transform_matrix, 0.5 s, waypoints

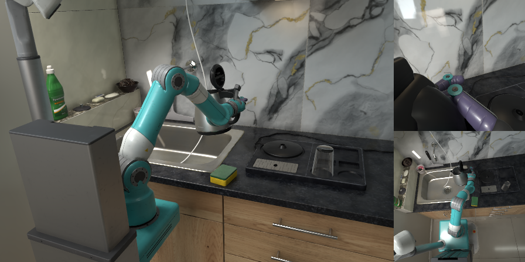R 621 -202 226, 98 -20 1, -19 -97 -13, 0, tips 0 0 109, 10 -29 44, -10 -28 44. Camera -629 -535 594, 85 38 -36, 39 -92 -5
matrix: -0.040 -0.192 0.981 0.621 -0.128 -0.972 -0.196 -0.202 0.991 -0.134 0.014 0.226; gripper: 0.000; thumb: 0.000 0.000 0.109; index: 0.010 -0.029 0.044; middle: -0.010 -0.028 0.044

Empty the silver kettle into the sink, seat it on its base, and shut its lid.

matrix: -0.078 -0.333 0.940 0.621 -0.204 -0.917 -0.342 -0.341 0.976 -0.218 0.003 0.215; thumb: 0.000 -0.002 0.109; index: 0.010 -0.003 0.022; middle: -0.010 0.018 0.021
